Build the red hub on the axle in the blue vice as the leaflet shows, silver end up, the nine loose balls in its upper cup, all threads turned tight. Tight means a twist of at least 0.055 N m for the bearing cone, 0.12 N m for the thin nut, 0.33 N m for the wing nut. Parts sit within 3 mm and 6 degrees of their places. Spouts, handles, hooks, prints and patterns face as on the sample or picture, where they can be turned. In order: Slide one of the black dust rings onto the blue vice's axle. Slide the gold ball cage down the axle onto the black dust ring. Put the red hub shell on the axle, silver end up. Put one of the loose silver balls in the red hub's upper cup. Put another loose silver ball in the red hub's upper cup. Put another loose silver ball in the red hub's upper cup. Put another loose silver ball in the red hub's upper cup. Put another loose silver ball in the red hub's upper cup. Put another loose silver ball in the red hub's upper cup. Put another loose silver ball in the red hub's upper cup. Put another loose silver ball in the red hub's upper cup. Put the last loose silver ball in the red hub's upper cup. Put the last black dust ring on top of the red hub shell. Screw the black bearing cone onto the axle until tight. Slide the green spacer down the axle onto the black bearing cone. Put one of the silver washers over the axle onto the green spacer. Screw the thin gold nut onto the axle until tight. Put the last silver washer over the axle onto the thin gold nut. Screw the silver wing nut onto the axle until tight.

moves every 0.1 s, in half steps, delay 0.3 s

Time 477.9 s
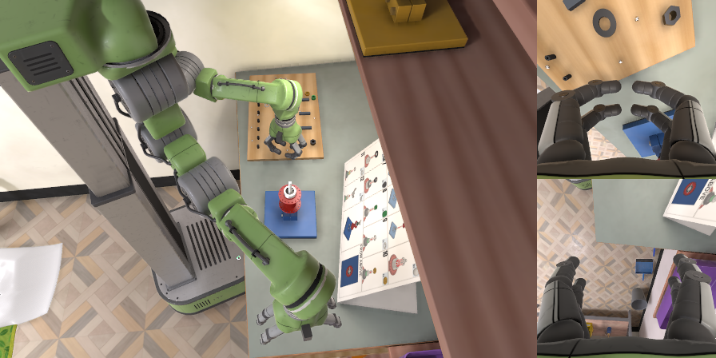C557 R499698295500600500598500521126t518426647i518574647m482574647r482426647e455662352 L494750438499600500591501458013t519514631i518485631m482486630r482514631e421688463

hold
hold
L498516500
L496532500t500496500i500503500m500502501r500497500
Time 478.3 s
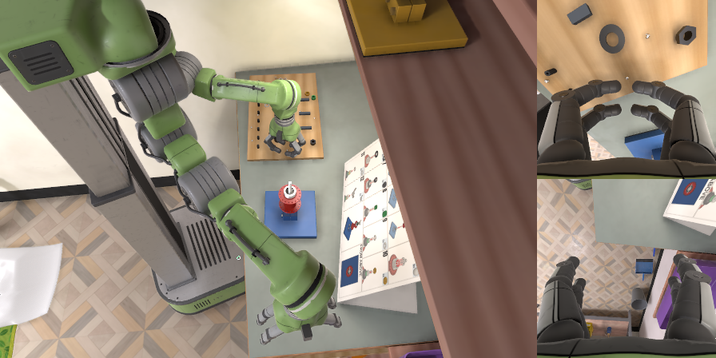C557 R499698295500600500598500521126t518426647i518574647m482574647r482426647e455662352 L493754442500600499591500459013t519514631i518485631m482486630r482514631e420690465

L496532500t500494500i500505500m500504501r500495500
L498522500i500505500m500505500
L498510500t500496500i500506500m500505500r500495500
Lt500497500i500506500m500506500r500495500
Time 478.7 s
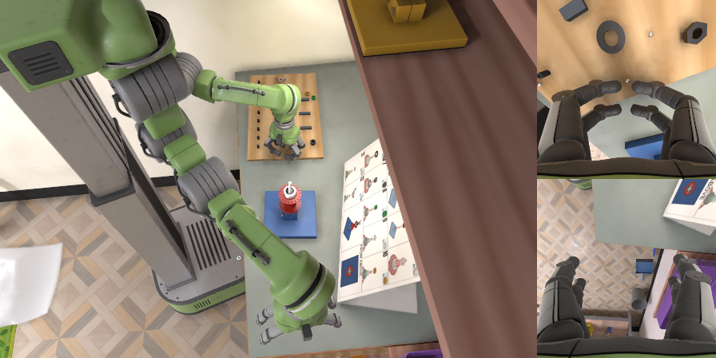C557 R499698295500600500598500521126t518426647i518574647m482574647r482426647e455662352 L493759441500600500591500459010t519512631i518486631m482486631r482513631e420691465

L498498502t500496500i500506500m500505500r500495500
Lt500500499i500502498m500501499r500499499
L498500502t500499498i500504497m500502498r500498498
Lt500499497i500504496
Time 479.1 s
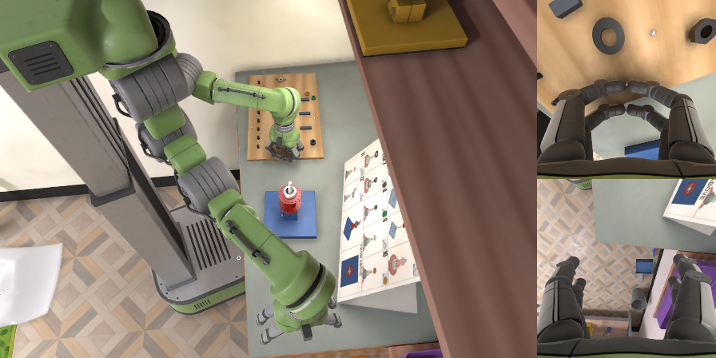C557 R499698295500600500598500521126t518426647i518574647m482574647r482426647e455662352 L493761441500600500591500459001t519508631i518491632m482491631r482508631e420692465

Lt500496498i500505497m500504498r500497498
Li500505498r500497499
L498490498
L499474492
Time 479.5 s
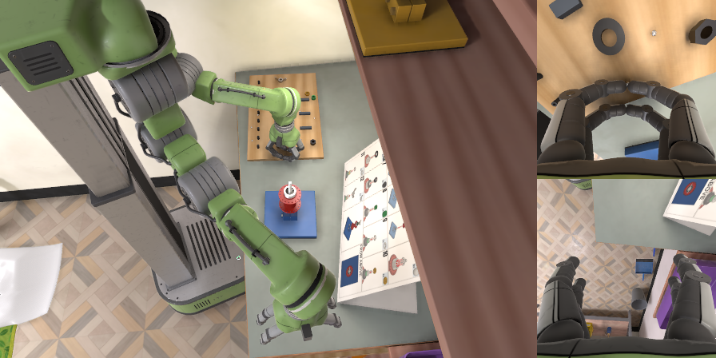C557 R499698295500600500598500521126t518426647i518574647m482574647r482426647e455662352 L493761441500600500591500459001t519509631i518492631m482493630r482507630e420692465

L500448476500498500500
L499420454500494500500e513484481
L501402436500490500500e522474474
L502396424500488500500e531466466
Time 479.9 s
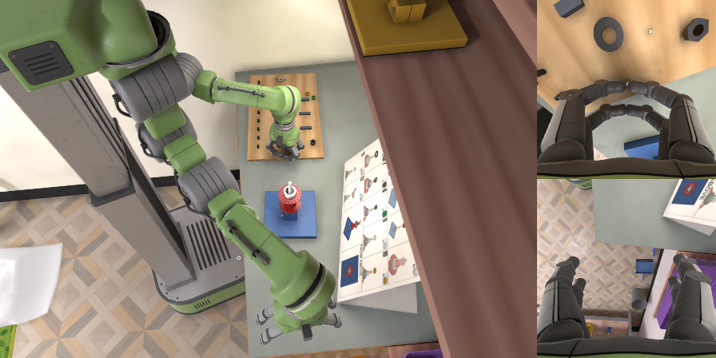C557 R499698295500600500598500521126t518426647i518574647m482574647r482426647e455662352 L493757440500600500591500460000t519508631i518492632m482494630r482506630e420691465

L502396418500486500500
L502398414500484502500
L503404410500484502500
L503410404500484500500
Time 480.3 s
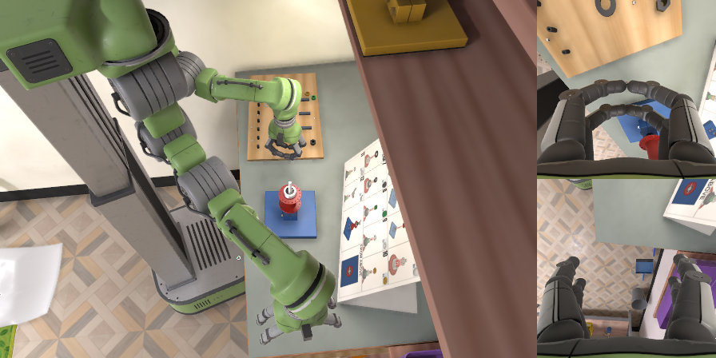C557 R499698295499600500598500521126t518426647i518574647m482574647r482426647e455661352 L494737426501600500594499467000t519508631i518492632m482494630r482506630e423686460

L501428400500484500500
L502450396498486500500
L501474404498490500500
L501494426
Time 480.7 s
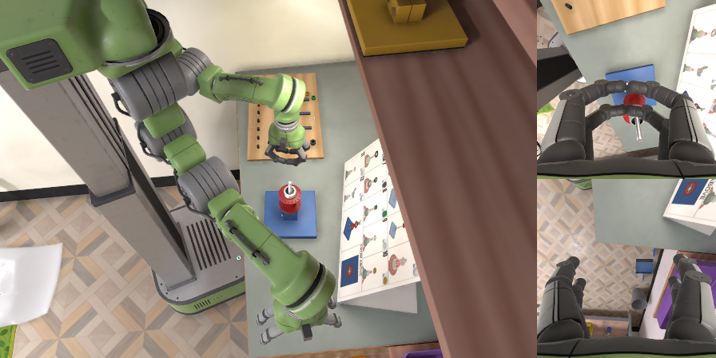C557 R499698295500600500598500521126t518426647i518574647m482574647r482426647e455662352 L495717406501600501598500478000t519508631i518492632m482494630r482506630e431674449

L499504454498498500500
L497504482
hold
hold
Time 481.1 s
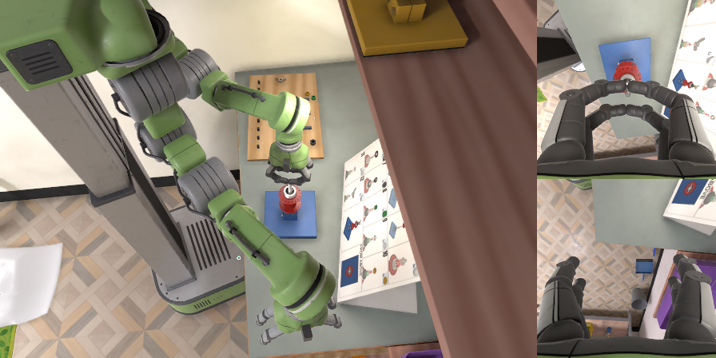C557 R499698295500600500598500521126t518426647i518574647m482574647r482426647e455662352 L496713389500600501599500484000t519508631i518492632m482494630r482506630e437665437

hold
hold
L498520500
L500540500
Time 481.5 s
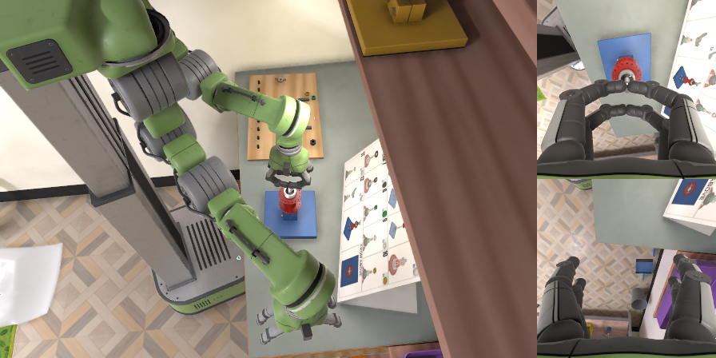C557 R499698295500600500598500521126t518426647i518574647m482574647r482426647e455661353 L496713386500600500599500484000t519508631i518492632m482494630r482506630e438665436

L498552500
L496552498
L494540494
L495522492t500498499i500504498m500502499r500498499
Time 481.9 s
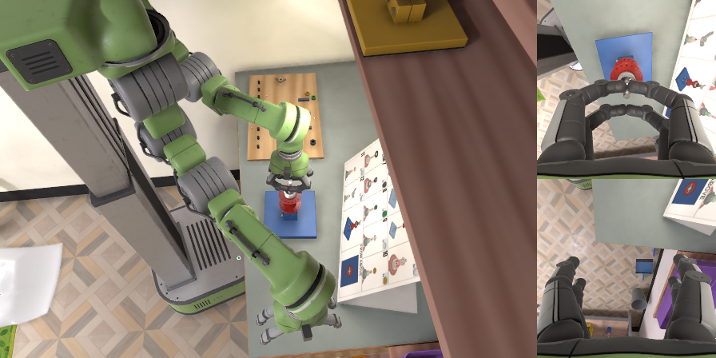C557 R499698295500600500598500521126t518426647i518574647m482574647r482426647e455662352 L496719386500600500599500484000t519508631i518492632m482494630r482506630e438666436

L496508494t500499500i500502500m500501500r500499500
Lt500501500i500499500m500499500r500501500
Lt500502500i500498500m500499500
Lt500503500i500497500m500498500r500502500
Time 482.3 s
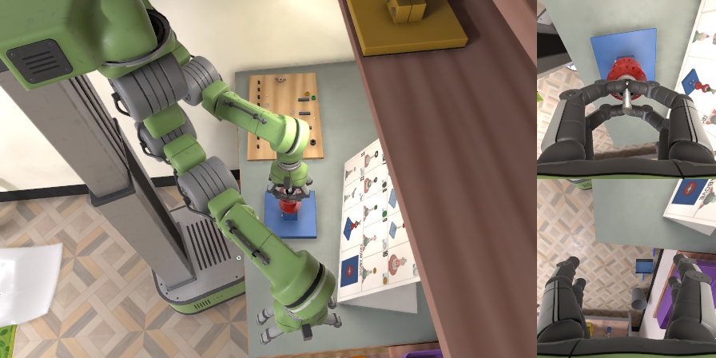C557 R499698295500600500598500521126t518426647i518574647m482574647r482426647e455661352 L496727384500600500599500484000t519508631i518492632m482494630r482506630e437669435

Lt500503500i500497500m500497500r500503500
Lt500505499i500494499m500494500r500506500
Lm500494500r500506500
Li500497499
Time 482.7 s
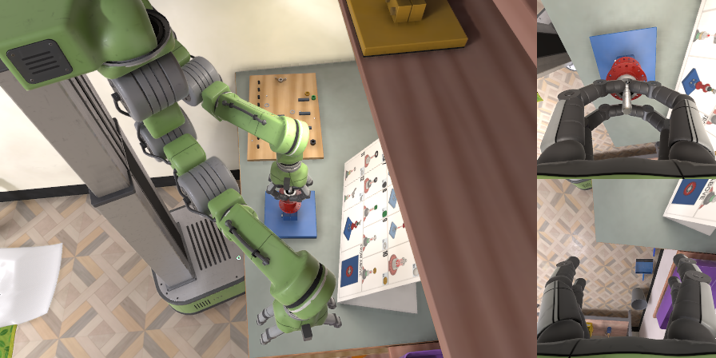C557 R499698295500600500598500521126t518426647i518574647m482574647r482426647e455661352 L496727384500600500599500484005t519510631i518490632m482492631r482508630e437670435

hold
hold
hold
hold
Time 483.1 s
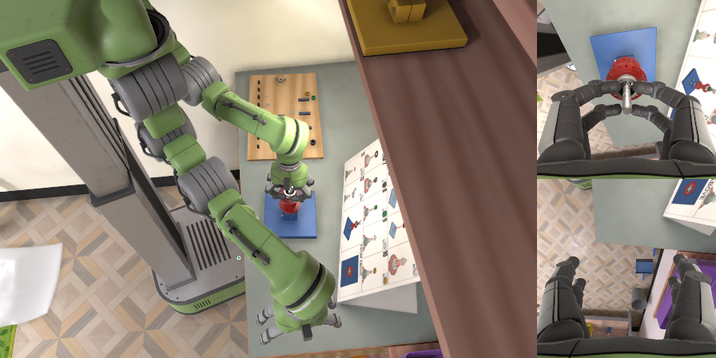C557 R499698295500600500598500521126t518426647i518574647m482574647r482426647e455661352 L496727384500600500599500484013t519515631i518485631m482486631r482513630e437670435

L497474508
L499450514
L501438516
L500444522
L502472552500498502500
L508502587498494502500
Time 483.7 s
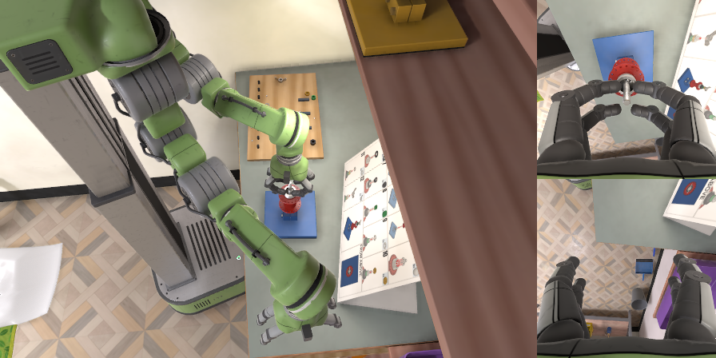C557 R499698295500600500598500521126t518426647i518574647m482574647r482426647e455661352 L496720386501600500599499484014t519515630i518485631m482486631r482514630e437668436

L512518615496492502500
L514524631494490502500
L514532635492488501500
L512538631492486499500
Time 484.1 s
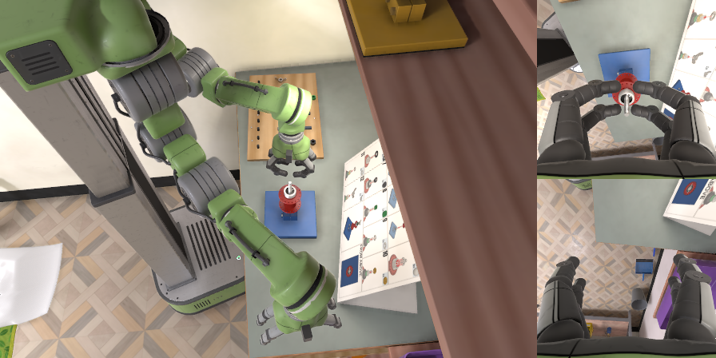C557 R499698295500600500598500521126t518426647i518574647m482574647r482426647e455661352 L498716399500600498599500487014t519515630i518485631m482486631r482514630e436668442

L513544627492486499500
Re502498498 L513552627492486501500e484540555
L513556625492486501500
L513560623492486499500
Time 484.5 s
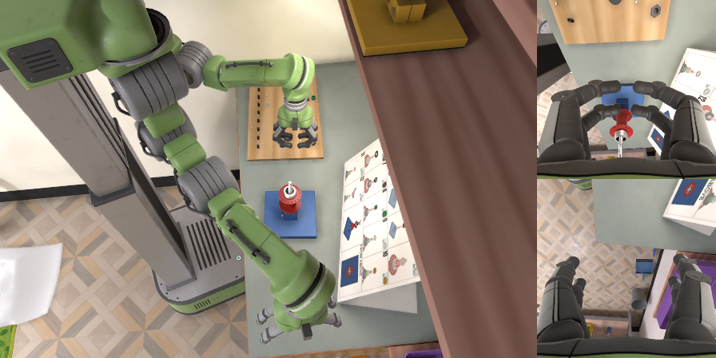C557 R499698295500600500598500521126t518426647i518574647m482574647r482426647e455661352 L501723427500600492600500496014t519515630i518485631m482486631r482514630e431676458

L513562623492486497500
L511566623494486498500
L511564619494488498500
L512562611494490498500
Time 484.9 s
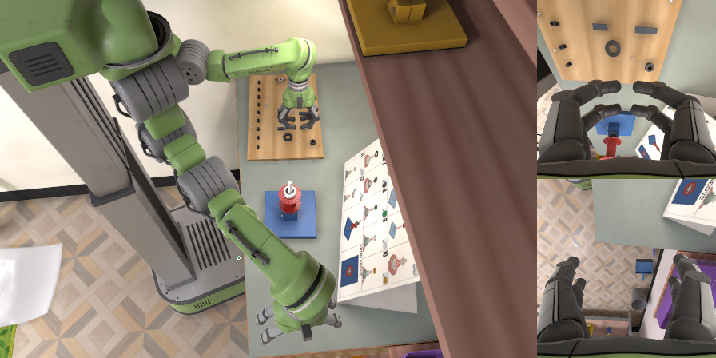C557 R499698295500600500598500521126t518426647i518574647m482574647r482426647e455661352 L504736454501599484600501507014t519515630i518485631m482486631r482514630e428684469

L510552589
L505536563500496498500
L502518532
L499504510
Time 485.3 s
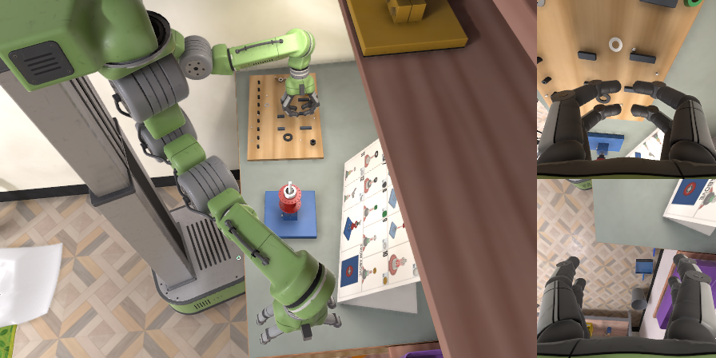C557 R499698295500600500598500521126t518426647i518574647m482574647r482426647e455661352 L507750478503598479599500515014t519515630i518485631m482486631r482514630e429687478

hold
hold
hold
hold
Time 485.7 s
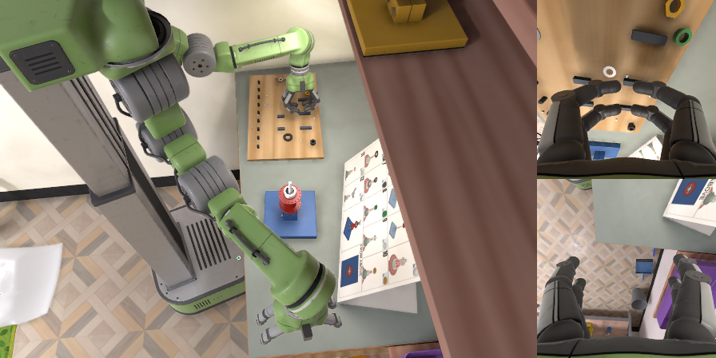C557 R499698295500600500598500521126t518426647i518574647m482574647r482426647e455661352 L508753484503598479599500516014t519515630i518485631m482486631r482514630e430688481

L500516500
L498530498t500496500i500503500m500503500r500497500
L498532500t500494500i500505500m500505500r500495500
L498522500i500505500m500505500
L498510502t500496500i500505500m500505500r500495500
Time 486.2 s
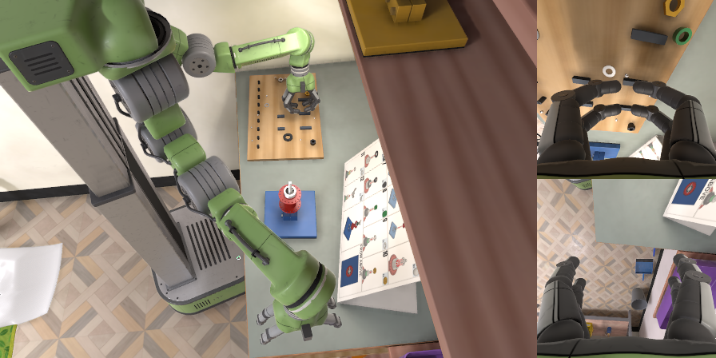C557 R499698295500600500598500521126t518426647i518574647m482574647r482426647e455661352 L508755484503598479599500516014t519515630i518485631m482486631r482514630e430688481

Lt500497500i500505500m500505500r500495500
Lt500497500i500505500m500505500r500495500
Lt500501500i500501500m500502500r500498500
L498500500t500499498i500504497m500502498r500498498
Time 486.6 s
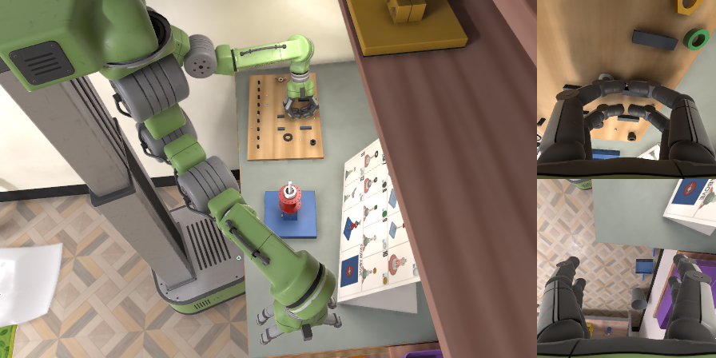C557 R499698295500600500598500521126t518426647i518574647m482574647r482426647e455661352 L508760484503598479599500516003t519509630i518490631m482490631r482510630e431689481

hold
Lt500497499i500504498m500504498r500497498
hold
L496488498
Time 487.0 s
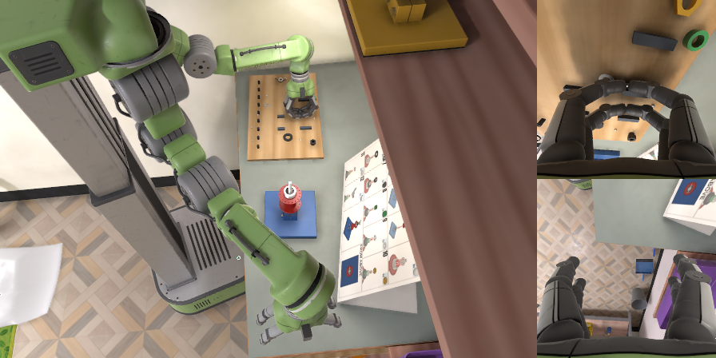C557 R499698295500600500598500521126t518426647i518574647m482574647r482426647e455661352 L508760484503598480599500516001t519509631i518492631m482493631r482507631e431689481

L495472490
L494452468502498500500
L491434433502494500500
L487422407504492502500
